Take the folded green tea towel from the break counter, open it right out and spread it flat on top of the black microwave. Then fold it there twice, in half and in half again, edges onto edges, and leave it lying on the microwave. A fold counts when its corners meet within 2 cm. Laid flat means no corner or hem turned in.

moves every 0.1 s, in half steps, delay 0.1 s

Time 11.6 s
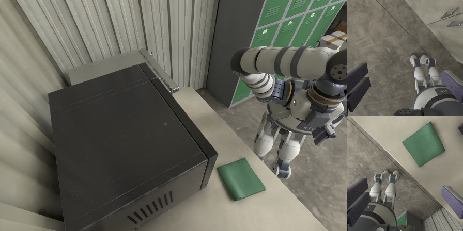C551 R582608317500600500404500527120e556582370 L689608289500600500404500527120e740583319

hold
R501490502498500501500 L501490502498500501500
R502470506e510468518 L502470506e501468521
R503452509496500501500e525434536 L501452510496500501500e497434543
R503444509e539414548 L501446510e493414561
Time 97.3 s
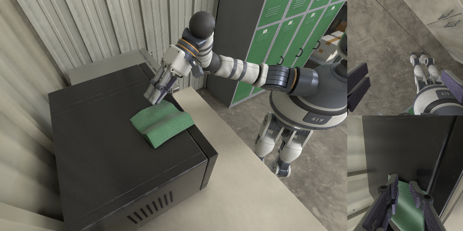C551 R486590339443567452551574543025e534606404 L689597289500600500404500527120e734562334

R505478496
R504458505499500503506e502480480
R522452522496500512500
R542458537491502524513
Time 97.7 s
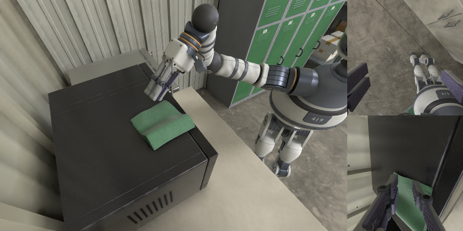C551 R489583341441564451548577542026e535603403 L689596289500600500404500527120e734561335

R553460546489502531500
R555460545489500531519
R555460545491500530500
R550464542490502528500
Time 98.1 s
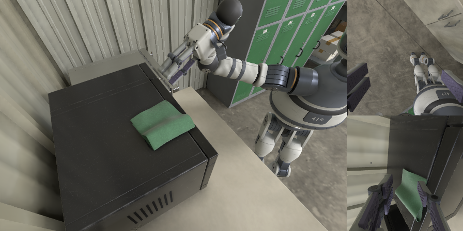C551 R500574350427545448529589535045e534609410 L689597289500600500404500527120e734561334

R530478528
R511492509497500505500
hold
hold
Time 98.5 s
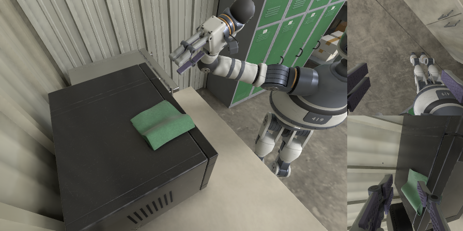C551 R504572354424537447522592532045e534610412 L689597289500600500404500527120e734561334

R498502482524488503515
R498504461547476508530
R499504452554470510500
R497504453554472510540
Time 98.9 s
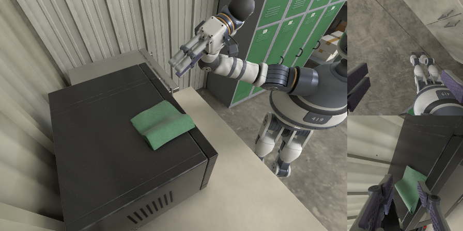C551 R504572347430549448512580559045e535604407 L689597289500600500404500527120e734561335

R498504454554472511540
R497506453554470511540
R487516449552464510528
R476528447549458507525
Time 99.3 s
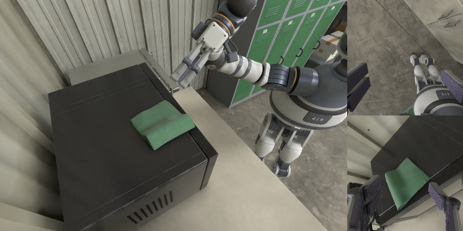C551 R502575335439566456487546588085e537594398 L689597289500600500404500527120e734561335

R469532445546456506500
R469532445547454508533
R471534444547454508500e521472436
R472534448542458507500
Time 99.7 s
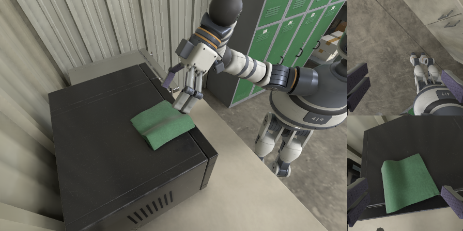C551 R495582324451579463456514589120e541588387 L689597289500600500404500527120e734561335

R482536466527474506500
R492532488
R498534501
R498534501
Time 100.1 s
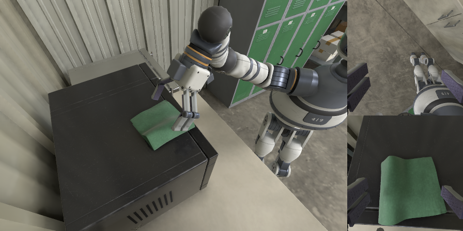C551 R494588321452581466449506586120e541590384 L689596289500600500404500527120e734562334

R499522498
R500508500
hold
hold
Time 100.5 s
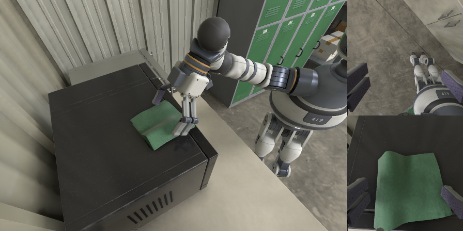C551 R493591321452580466449506586120e540592385 L689596289500600500404500527120e734562334

R498508501
R498516501
R497518503
R499516503
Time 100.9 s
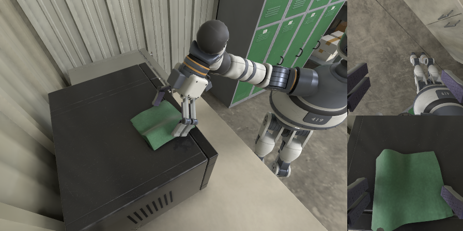C551 R493594321452581466449506586120e539594387 L689597289500600500404500527120e734562334

R500510500
hold
R497506499
hold
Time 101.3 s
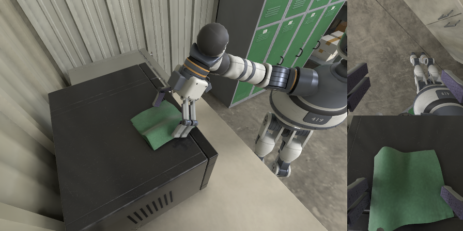C551 R493594321451580466449505586120e538594387 L689597289500600500404500527120e734562334

R497506499499500498493
hold
hold
hold
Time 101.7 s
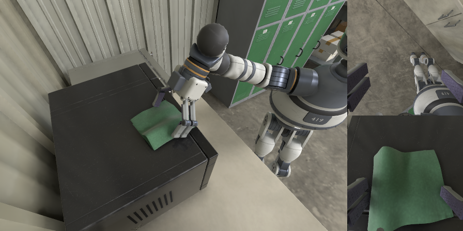C551 R494594321451581466448505585114e539594387 L689597289500600500404500527120e734562334

R496508499499500498490
R496508501499500498490
R493510504499502498500
R491510505499502498490
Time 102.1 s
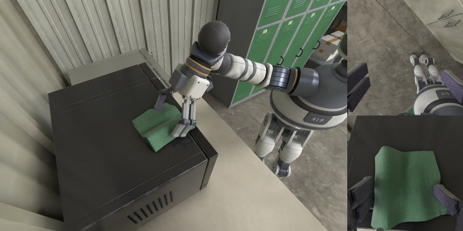C551 R494593321452580465448506585103e539594387 L689597289500600500404500527120e734562334

R493510504500502500490
R489512506502502499506
hold
hold
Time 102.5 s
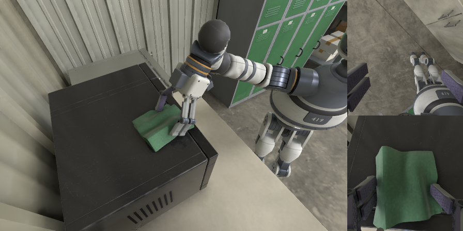C551 R494593321453581465448507585100e539594387 L689597289500600500404500527120e734562334

hold
hold
hold
hold
hold
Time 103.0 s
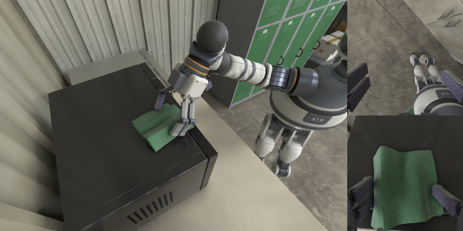C551 R494594321453581465448507585105e538594387 L689596289500600500404500527120e734562334

R496500501
R496492501
R498486501
R502482499501500502507
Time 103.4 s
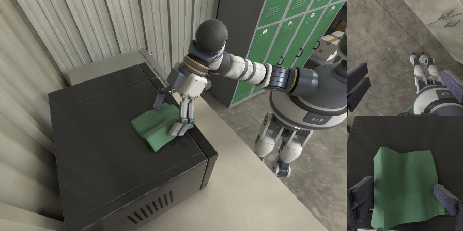C551 R493592322453581465448506585105e539593386 L689596289500600500404500527120e734562334

R500490500
R496500501500500500514
R494506500
R494506500
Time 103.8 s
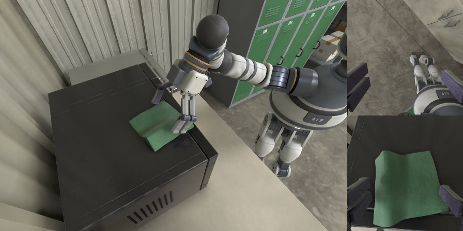C551 R493591322452581465448506585120e540592386 L689596289500600500404500527120e734562334

hold
hold
hold
R510476505491512499488
R520448510482522496475
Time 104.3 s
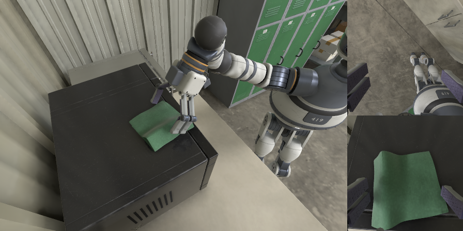C551 R492591322452581465449507586120e540591386 L689596289500600500404500527120e734562334

R527436512479526494500e513478496
R522442510479526494462e513480489
R508468506473534488500
R496498506465542482480
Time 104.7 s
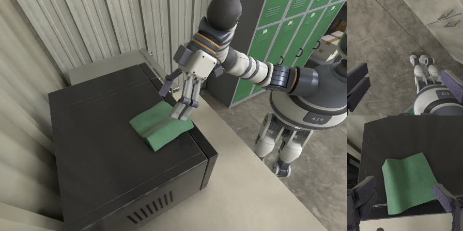C551 R497579324448577462468523592081e542588385 L689596289500600500404500527120e734562334

R488506508460546482500
R487508511461546479483
R488508508461544477500
R487508506461544479483
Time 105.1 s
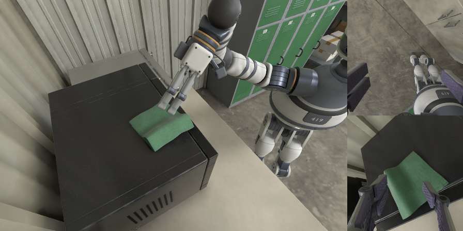C551 R495580326446573459504552586053e539592389 L689596289500600500404500527120e734562334

R488510508463546478500
R485510507461546477484
R466516499458546476500
R448522490459544478500
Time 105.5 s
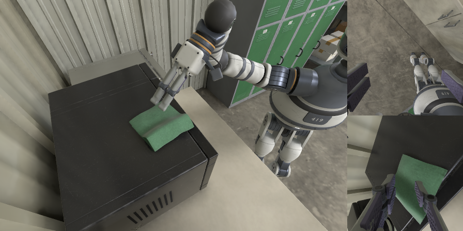C551 R492582327443569456539570560026e537595392 L689596289500600500404500527120e734562334

R460526492472528486500
R482526497
R497524499
R497524503
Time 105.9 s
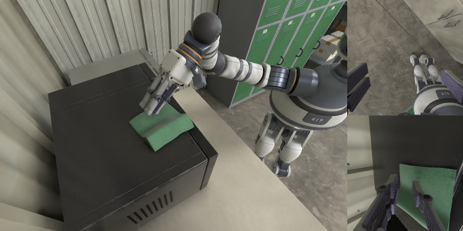C551 R485588326441567455554574540026e536599394 L689596289500600500404500527120e734562334

R482516527500502500500
R466506556500504500500
R455504574502506499500
R455502574502506499500
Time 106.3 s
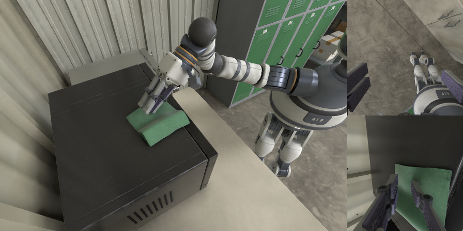C551 R480589334440567456554574539025e535603399 L689596289500600500404500527120e734562334

R456502571502508499500
R457502573500508500500
R456500576500508500500
R454502578502508499500
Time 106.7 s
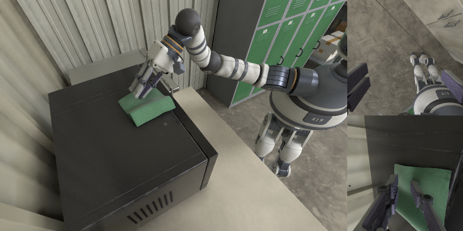C551 R471589350438567459556574536025e534605404 L689597289500600500404500527120e734562334

R454502578503508501500
R454502578501508502500
R452500579501508502500
R452500577501508502500
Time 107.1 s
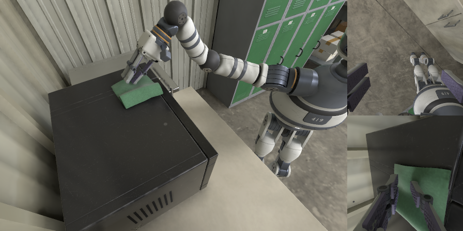C551 R461589369436567463558574533025e535604407 L689597289500600500404500527120e734562334

R452500579503508501500
R457498573502508499500
R474484549
R492470521501504502500
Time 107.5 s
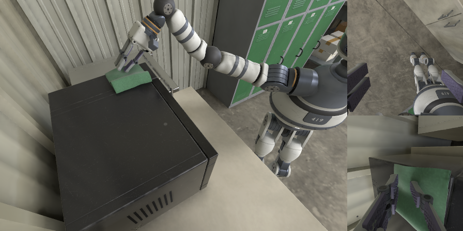C551 R453589383435568465560573531026e537598407 L689596289500600500404500527120e734562334

R504460505
R506460504501502504504
R515478514497500509500e489526510
R528498527492500515500e472588537
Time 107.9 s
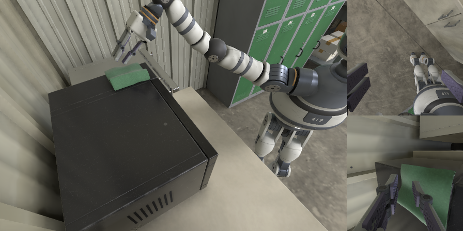C551 R454582384434566465559575531026e538594406 L689597289500600500404500527120e734562334

R533510537489500518509e475606551
R542516539488496521500e489604554
R554514548484494527504e501606565
R559518552484494528500e516604575 Le501500502
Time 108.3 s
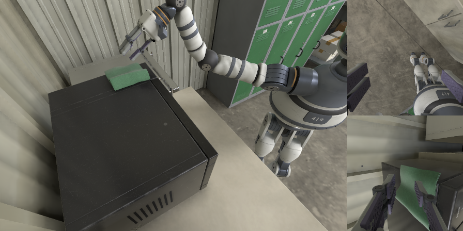C551 R462583392425552460546585525038e535618419 L689597289500600500404500527120e734562334

R557516553484494528500e529594575
R549524545484494527500e537594568
R535538530483494525500e549596564
R527548523483496525500e559596556
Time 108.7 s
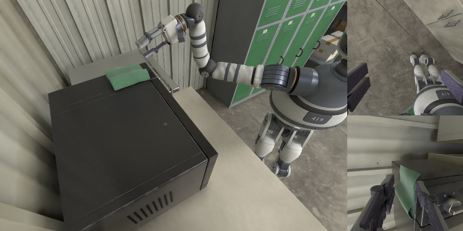C551 R473588402417529453525596515040e543638433 L689597289500600500404500527120e734561334

R526548521485496524500e564590548
R519534513490496516500e548560530
R508514506496496508500e525524517
Re506504504
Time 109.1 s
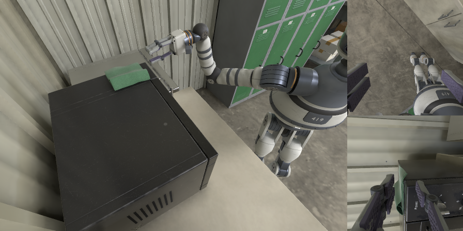C551 R478596405414512450510599507040e553651441 L689596289500600500404500527120e734561335

R499502498
R499498498
R482502489501500496500
R461508477502500493500
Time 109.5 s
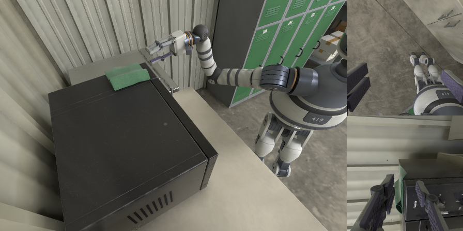C551 R477596405415513449511599507040e552650440 L689596289500600500404500527120e734562334

R445508468503500495500
R442504464
R441500463
R441500463
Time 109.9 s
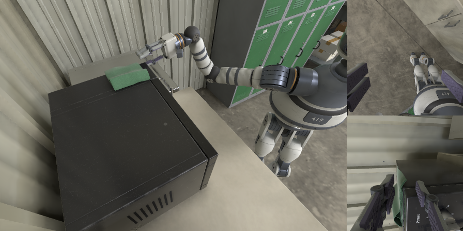C551 R464597397416516449514599508040e547645437 L689596289500600500404500527120e734562334

R439502461
R441500463500502500482
R460496475
R484492490501500502476
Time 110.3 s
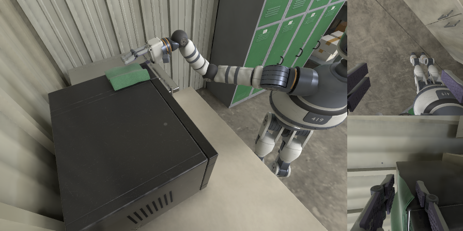C551 R453597390416517449515599508040e543639433 L689596289500600500404500527120e734562334

R498488501
R501488502
R500492500
hold
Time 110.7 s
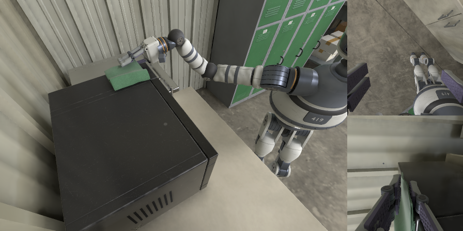C551 R452595390416516449514599508016e542638432 L689596289500600500404500527120e734562334

hold
R500500500500500500484
hold
hold
hold
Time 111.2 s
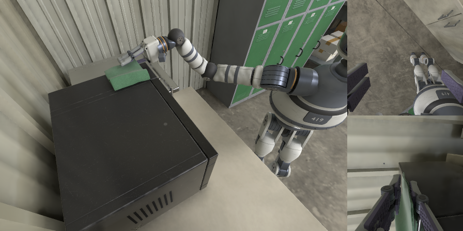C551 R452595390415516449514599508011e542637432 L689596289500600500404500527120e734562334

hold
hold
hold
hold
R503476495515498508500
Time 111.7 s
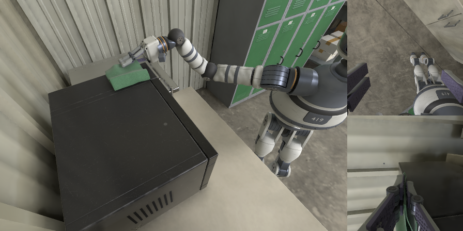C551 R452595390415516449514599509002e542637432 L689596289500600500404500527120e734562334

R508452491528494516500
R509442489536494520500
R508444487539494521500
R514442479547492527500
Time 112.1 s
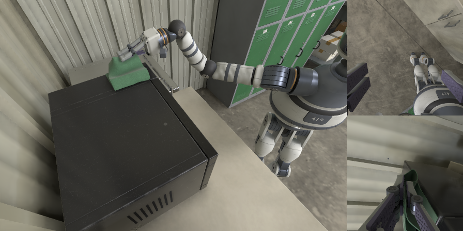C551 R454584388416518449500594533002e539629428 L689596289500600500404500527120e734562334

R521442468554490535500
R523442463559490537500
R525444460559488537500
R527454455559488537500
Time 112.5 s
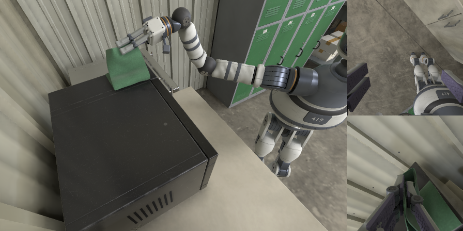C551 R459570379416517449471565570002e536621422 L689597289500600500404500527120e734562334

R529466448561488539500
R532472445564486540500
R534476444563486538500
R532488445561488539500
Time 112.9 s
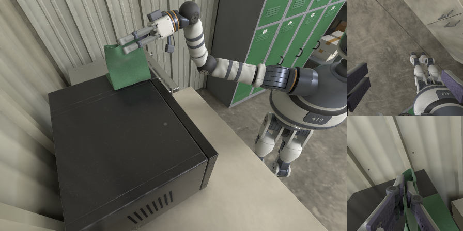C551 R466565367415517449452516586002e535617417 L689596289500600500404500527120e734562334

R532500445561488537500
R532506445558486536500
R532510445558486536500
R529518453553488533500
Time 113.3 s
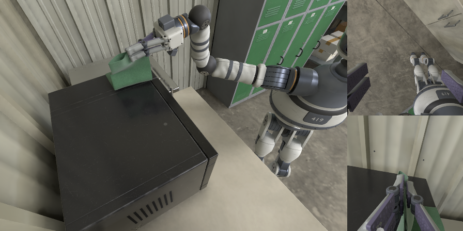C551 R472566357415517449447471580002e534616415 L689596289500600500404500527120e734562334

R523530461547490527500
R520534466544490525500
R519534468540490525500
R512520479524494515500
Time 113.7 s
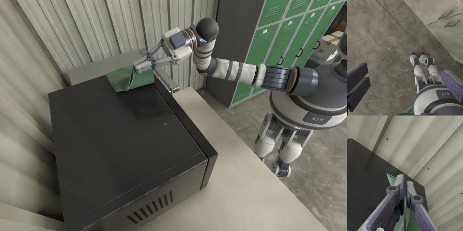C551 R477572349416516449451437561002e534618416 L689596289500600500404500527120e734562334

hold
R500502500502500499500
hold
hold
hold
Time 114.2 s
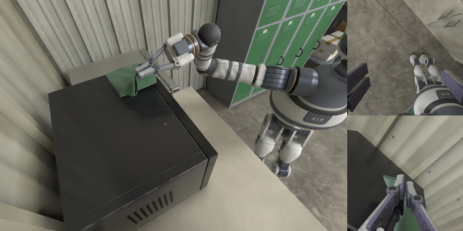C551 R477573348416517449452434558002e534618416 L689597289500600500404500527120e734562334

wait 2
R490494514479504486500
R482490527457508472500
R480490534447510467500
R480490536445512468500
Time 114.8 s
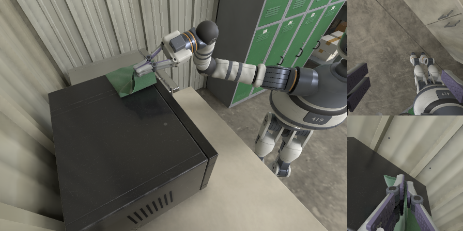C551 R474572353416517449446459574002e534618417 L689596289500600500404500527120e734562334

R478496537444512466500
R475500540444510464500
R474502542442510464500
R474504542442510464500
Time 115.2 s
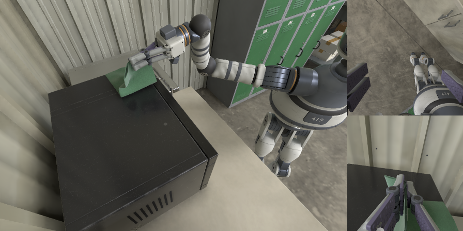C551 R469571361416517448448508585002e535620419 L689596289500600500404500527120e734562334

R476512542444510466500
R478518541445510468500
R476522542445510468500
R475522540447508467500
